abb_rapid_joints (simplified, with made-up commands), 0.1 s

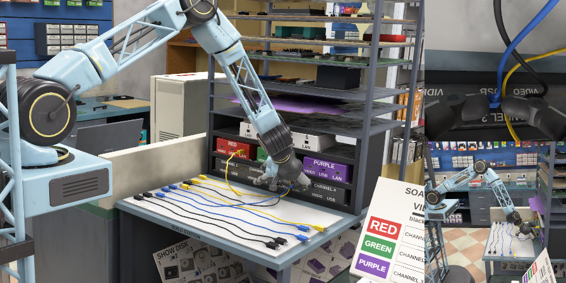R joints -1 57 -15 95 -60 -30 -34, 933 -69 55, 67 19 -72, -18 98 9, 12, tips 0 -19 157, 30 121 160, 0 17 160, -30 122 158. Torso joints 630. Base. Camera -443 -998 579, 71 67 -23, 69 -72 3
MoveAbsJ [-1.0,56.8,-15.4,95.3,-59.6,-29.8,-34.4], v10, fine, tool0;
g_MoveTo 11.9;
Set_thumb [0.0,-18.5,157.3];
Set_index [30.3,121.2,160.2];
Set_middle [0.0,16.7,160.1];
Set_ring [-30.3,122.3,158.4];
Set_torso [629.5];
Set_base [0.0,0.0,0.0];

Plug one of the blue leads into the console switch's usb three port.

MoveAbsJ [-1.1,56.3,-15.6,96.3,-59.2,-30.2,-34.9], v40, fine, tool0;
g_MoveTo 15.2;
Set_thumb [0.0,-20.5,158.4];
Set_index [30.3,124.4,157.2];
Set_middle [0.0,17.6,160.2];
Set_ring [-30.3,124.2,156.7];
